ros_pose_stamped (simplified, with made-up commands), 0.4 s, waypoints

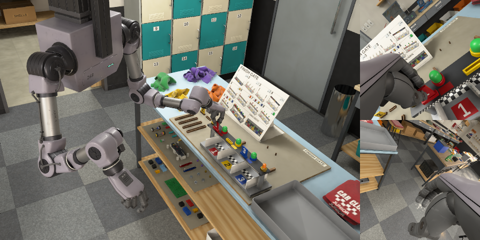R 481 -330 325, 0 0 -100, 100 0 0, 43, tips 15 18 124, 23 76 125, 5 76 125, -11 40 65, -27 38 59. L 434 425 186, 2 6 -100, -52 -85 -6, 0, tips 15 -40 124, 21 -54 125, 5 -54 125, -12 -43 55, -28 -40 51. Base. Camera 979 -952 1203, -40 72 -57, 86 51 4
right_pose: {position: {x: 0.4808, y: -0.3305, z: 0.3245}, orientation: {x: -0.708, y: -0.707, z: 0.001, w: 0.000}}
right_gripper: {position: 0.0425}
right_thumb: {thumb_x: 0.0148, thumb_y: 0.0183, thumb_z: 0.1245}
right_index: {index_x: 0.0231, index_y: 0.0758, index_z: 0.1253}
right_middle: {middle_x: 0.0050, middle_y: 0.0758, middle_z: 0.1249}
right_ring: {ring_x: -0.0113, ring_y: 0.0401, ring_z: 0.0655}
right_little: {little_x: -0.0271, little_y: 0.0377, little_z: 0.0591}
left_pose: {position: {x: 0.4345, y: 0.4247, z: 0.1863}, orientation: {x: -0.963, y: 0.269, z: -0.001, w: 0.031}}
left_gripper: {position: 0.0000}
left_thumb: {thumb_x: 0.0148, thumb_y: -0.0402, thumb_z: 0.1244}
left_index: {index_x: 0.0210, index_y: -0.0539, index_z: 0.1254}
left_middle: {middle_x: 0.0050, middle_y: -0.0543, middle_z: 0.1249}
left_ring: {ring_x: -0.0118, ring_y: -0.0431, ring_z: 0.0554}
left_little: {little_x: -0.0278, little_y: -0.0402, little_z: 0.0509}
base: {forward: 0.0000, left: 0.0000, turn_left: 0.000}

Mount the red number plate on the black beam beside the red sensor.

right_pose: {position: {x: 0.4808, y: -0.3306, z: 0.3242}, orientation: {x: -0.709, y: -0.705, z: 0.000, w: 0.001}}
right_gripper: {position: 0.0429}
right_thumb: {thumb_x: 0.0145, thumb_y: 0.0180, thumb_z: 0.1245}
right_index: {index_x: 0.0231, index_y: 0.0763, index_z: 0.1253}
right_middle: {middle_x: 0.0050, middle_y: 0.0762, middle_z: 0.1249}
right_ring: {ring_x: -0.0115, ring_y: 0.0396, ring_z: 0.0653}
right_little: {little_x: -0.0271, little_y: 0.0377, little_z: 0.0592}
left_pose: {position: {x: 0.4345, y: 0.4247, z: 0.1820}, orientation: {x: -0.963, y: 0.269, z: -0.001, w: 0.031}}
left_thumb: {thumb_x: 0.0159, thumb_y: -0.0493, thumb_z: 0.1214}
left_index: {index_x: 0.0210, index_y: -0.0479, index_z: 0.1234}
left_middle: {middle_x: 0.0050, middle_y: -0.0503, middle_z: 0.1229}
left_ring: {ring_x: -0.0116, ring_y: -0.0427, ring_z: 0.0558}
left_little: {little_x: -0.0274, little_y: -0.0395, little_z: 0.0517}
base: {forward: -0.0002, left: 0.0004, turn_left: 0.000}
